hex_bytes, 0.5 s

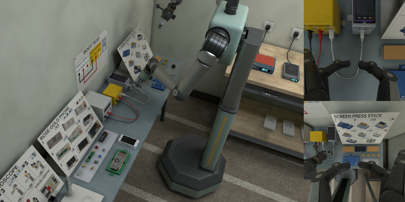R 151 1019 1876, -35 93 11, 29 0 96, 17, tips 0 -18 129, 23 103 129, 0 16 131, -23 102 129. L 30 1368 1639, -35 92 14, 42 2 91, 16, tips 0 18 129, 23 -102 129, 0 -16 131, -23 -103 129. Base. Camera 1473, 6 68 73, 100 -9 0

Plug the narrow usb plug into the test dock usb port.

8067FB804800800800DEC8008008008008008008008008008008008005F37595C57C8A437E8E01800800800800800800800800800800800800800800800
